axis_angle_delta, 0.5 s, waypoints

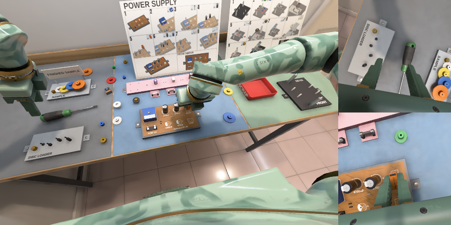R 440 -150 50, 34 0 -94, -1 -100 0, 12. L 478 331 136, -5 36 -93, 99 14 1, 46. Base. Head -12 58. Camera 165 -15 463, 52 -11 -85, -21 -98 0

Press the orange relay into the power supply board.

right position: 0.1 0.0 -1.0; gripper: 0.0
left position: 0.0 0.0 0.0; rotation: -0.22 -0.80 -0.56 0.1
base: 0.0 0.0 0.0
